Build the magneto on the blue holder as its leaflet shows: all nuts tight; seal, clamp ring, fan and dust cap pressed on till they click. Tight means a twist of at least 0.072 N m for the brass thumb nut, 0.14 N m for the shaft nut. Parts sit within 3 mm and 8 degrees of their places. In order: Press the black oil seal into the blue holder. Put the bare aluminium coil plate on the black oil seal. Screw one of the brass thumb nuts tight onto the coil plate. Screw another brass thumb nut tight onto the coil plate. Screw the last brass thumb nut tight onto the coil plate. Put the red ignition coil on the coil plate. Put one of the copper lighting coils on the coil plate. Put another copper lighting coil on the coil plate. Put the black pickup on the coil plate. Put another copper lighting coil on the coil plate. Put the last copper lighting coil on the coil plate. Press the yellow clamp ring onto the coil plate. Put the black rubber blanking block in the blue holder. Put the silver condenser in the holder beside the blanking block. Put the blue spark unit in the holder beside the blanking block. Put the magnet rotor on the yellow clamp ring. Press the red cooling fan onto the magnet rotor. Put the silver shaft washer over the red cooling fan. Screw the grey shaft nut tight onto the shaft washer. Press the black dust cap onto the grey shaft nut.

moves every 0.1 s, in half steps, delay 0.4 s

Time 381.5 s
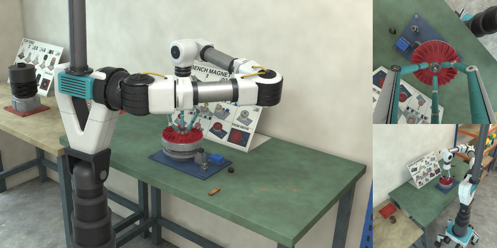C522 R500661646500600500411500546039t500474699i523513699m478513699e563603587

R606500430500506500500
R611526427500508498500
R606550430500508498500
R600568436500508498500
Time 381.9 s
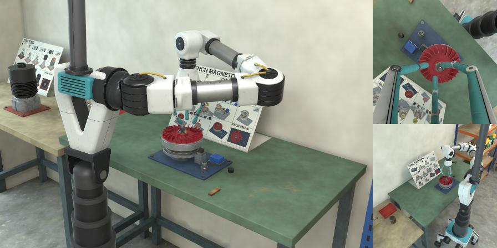C522 R509652641500600500412500548039t500474699i523513699m478513699e563600575

R594582440498506498500
R585592445498506498500
R577600451500506498500
R561602460
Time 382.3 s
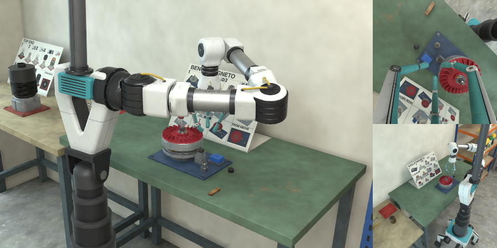C522 R528660629499600501414499552039t500474699i523513699m478513699e559604548

R540596472500504498500
R519574485
R504542494
hold
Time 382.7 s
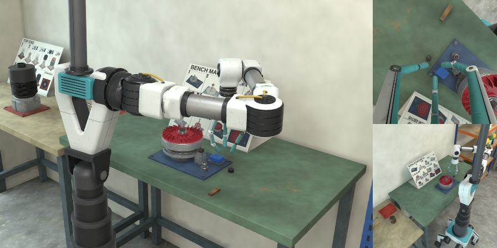C522 R540674621499600500416500554039t500474699i523513699m478513699e554606536

hold
R498498500
hold
R498500500t500503500i498499500m502498500
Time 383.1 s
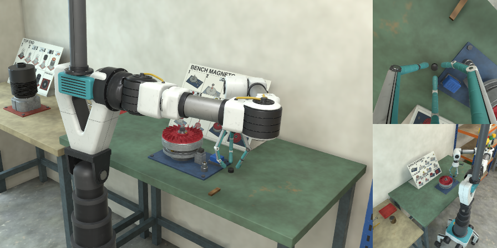C522 R545686619500600500417500555039t500474699i523513699m478513699e552606531

R498508502t500505500i496498500m504497500
R500516504t500505500
R500522504t500505500i496498500m504498500
R498522502t500505500i496498500m504498500
R496514500t500505500i496498500m504498500
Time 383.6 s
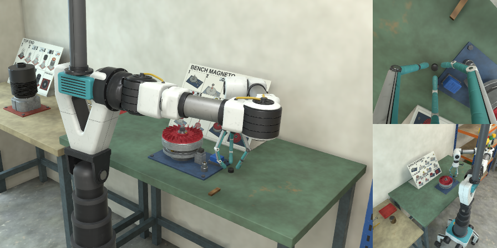C522 R545687619500600500417500555035t500476699i521512699m480512699e552606531

Rt500505500i496498500m504498500
Rt500505500i496498500m504498500
Rt500505500i496497500m504498500
Rt500503499i497497499m503498499
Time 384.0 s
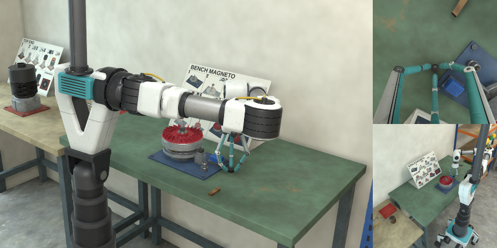C522 R545690619500600500417500555024t500482699i517510699m484509699e552607532

R498498500t500509496i489493495m511493495
Rt500515494i481489492m519489492
Rt500516494i479488491m520488491
hold
Rm520488491
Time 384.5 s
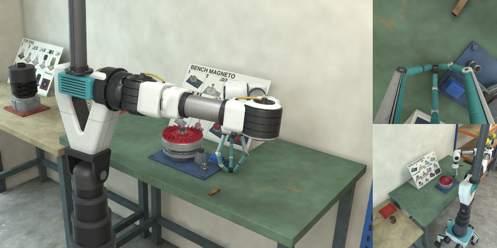C522 R545691619500600500417500555018t500486700i514509700m486508700e552607532

R496478500500498500500
R494444502500496500500
R477406513500486500500
R452382527500470500500
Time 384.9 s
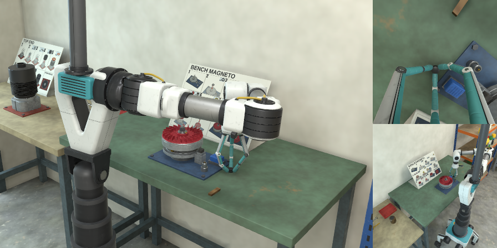C522 R545691619500600500417500555016t500487699i513508699m487507699e552607532

R425374544500450500500
R409378555500436500500e539492586
R394388562498426500500e543484613
R386402567498420500500e542474631
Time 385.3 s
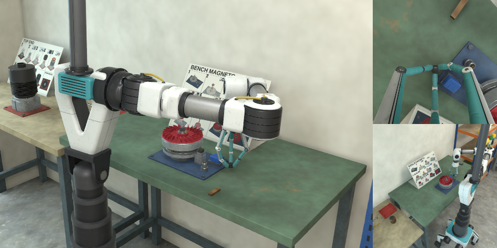C522 R543681620500600500414500551016t500487699i513508699m487507699e553606533

R375420573498420500500m520489492
R369442576500422500500
R375472573500428500500
R394504560500436500500
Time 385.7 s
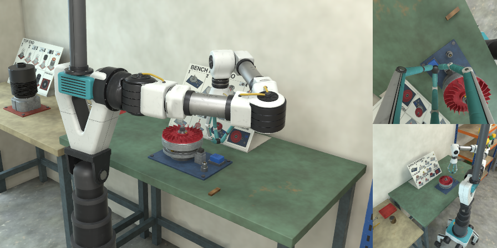C522 R531663628500600501403500522016t500487699i513508699m487507699e558605546

R425520542500450502500
R459518522
hold
R494500500
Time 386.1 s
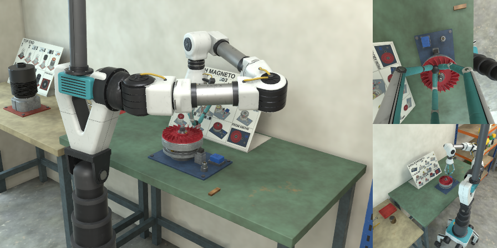C522 R507653642501600500404501471016t500487699i513508699m487508699e563600581

hold
hold
R496500500t500514495i479489491m521490491
R496502500
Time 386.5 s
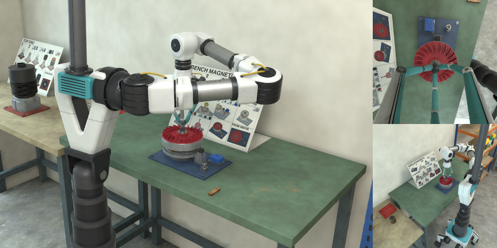C522 R500655647500600500410500456016t500487699i513508699m487508699e563601587

R496504500
R496504500
R496506500
R496508500
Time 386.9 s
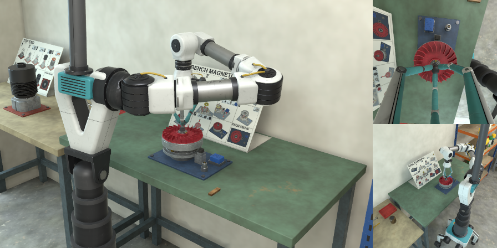C522 R500656646500600500410500456016t500487698i513508699m488508699e563601587

R496508500
R498508500
R498508500
R498512500
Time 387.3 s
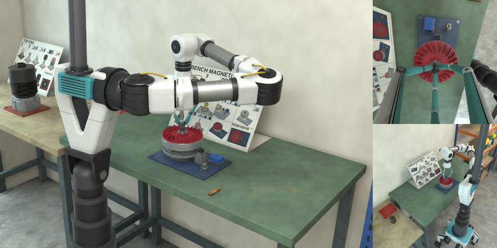C522 R500657646500600500410500456016t500487698i513508699m488508699e563602587

R496514498
R496516498
hold
hold
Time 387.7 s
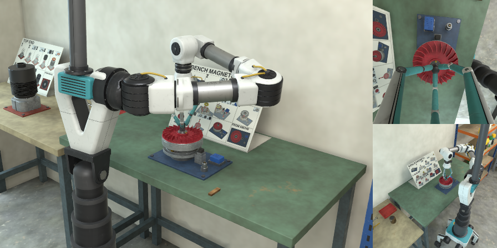C522 R500659647500600500410500456016t500487698i513508699m488508699e563603587

hold
hold
R498504498t500507498i489495496m510495497
R498500498t500501500i500500501m500500501
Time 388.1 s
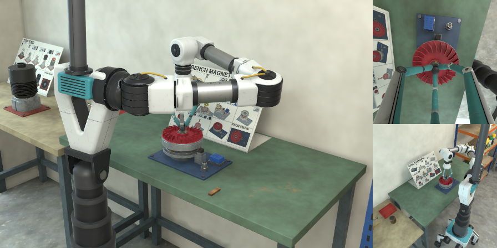C522 R500660647500600501410500456015t500488698i513508698m488508698e563603587

R496498498t500499500i501500500m499500500
R496498498t500498500i501500500m499501500
R496496498t500498499i502501499m499501499
R496490500t500498500m499501500
R496466500t500498500i502501500m499501500
R496436500i500500501e498472500
R496406500t500498500i500500501e496458506
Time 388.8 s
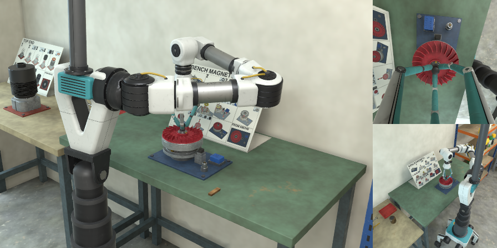C522 R500660647500600500410500456019t500486698i515509699m486508699e563603587

R496388500t500497501i501500501m498501501e494446508
R496386498t500497501
R498394500e488432495
R496428498t500499500m499500500
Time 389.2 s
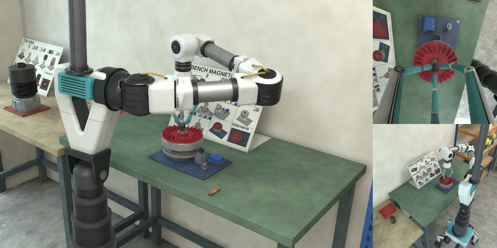C522 R500653646500600500410500456023t500483698i517510699m484509699e563599588

Rt500499500
hold
hold
hold
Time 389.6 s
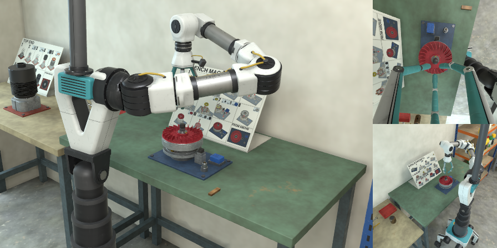C522 R500635647500600500410500456027t500480699i517510700m483510699e561588589

hold
R496498500
hold
hold
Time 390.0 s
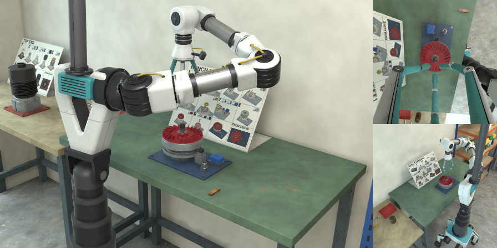C522 R500632646500600500410500456028t500479699i517510700m482510699e561588589

R498500500
hold
hold
R496498500
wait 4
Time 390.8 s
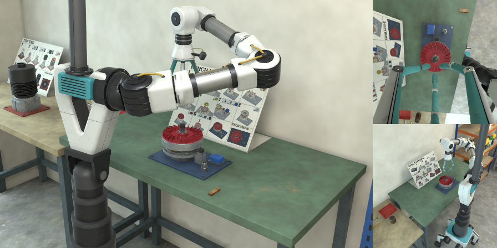C522 R500633646500600500410500456028t500479699i517510700m482510699e561588589

hold
hold
hold
hold
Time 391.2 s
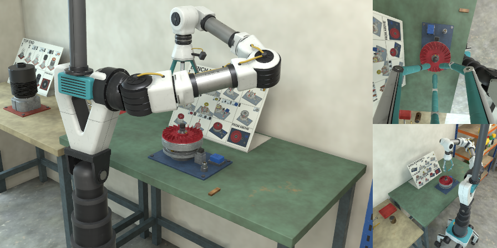C522 R500633646500600500410500456028t500479699i517510700m482510699e561588589

hold
hold
hold
hold
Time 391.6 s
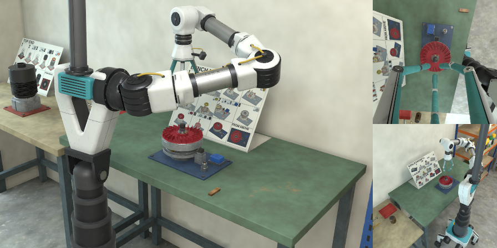C522 R500633646500600500410500456028t500479699i517510700m482510699e561588589

done
